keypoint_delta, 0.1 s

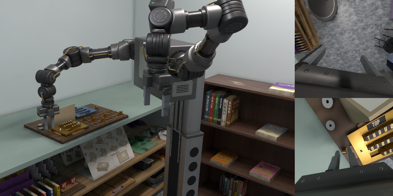R -524 699 1630, 0 100 0, 81 0 59, 25. L 39 342 994, 0 100 0, 47 0 -88, 110. Base. Camera 762, 1 30 95, 100 -4 0

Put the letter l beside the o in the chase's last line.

R501514500499500501500500500 L500500500 B500500500
